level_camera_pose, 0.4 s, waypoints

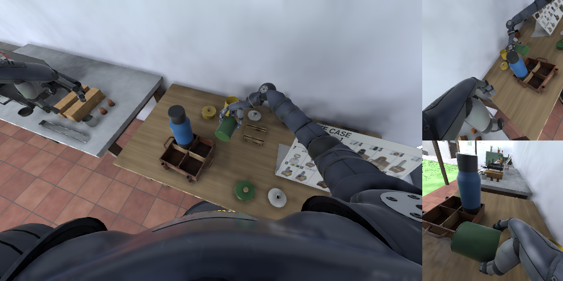R 95 579 434, -22 88 -42, -88 0 47, 76, tips 15 4 125, 24 95 126, 6 94 125, -10 42 56, -22 42 51. L -422 304 304, 1 100 0, -71 0 -70, 56, tips 15 -11 125, 24 -82 125, 6 -82 125, -10 -40 66, -21 -40 59. Base. Head -5 60. Camera 704, 0 87 50, 100 0 0
R524645359478588458412500547076t500500500i500500500m500500500r500500500l500500500 L394576326501600500429500430056t500500500i500500500m500500500r500500500l500500500 B500500500 E500500

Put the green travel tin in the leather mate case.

R521639352482598492404484524061t501525499i499486501m500486499l501500500 L394576326501600500429501430056t501500500
